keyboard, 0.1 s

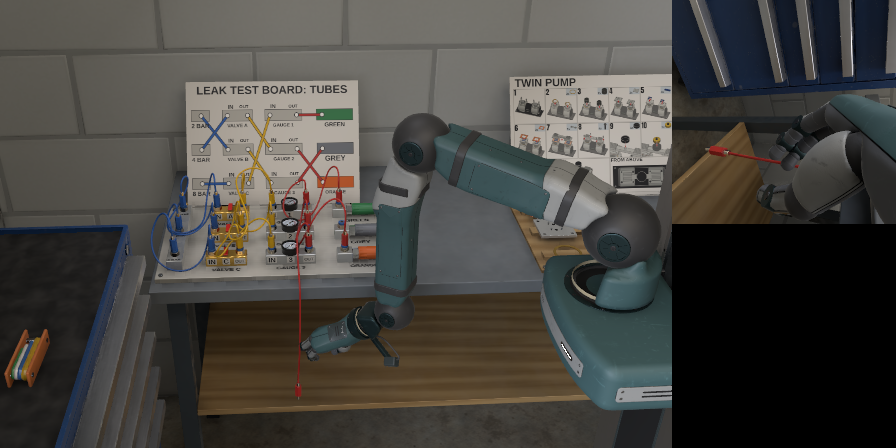R -17 1111 1323, -11 81 57, -98 -1 -17, 26, tips 15 27 124, 24 67 126, 6 68 125. Base. Camera 1797, 0 52 86, 100 0 0

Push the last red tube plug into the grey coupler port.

> f9
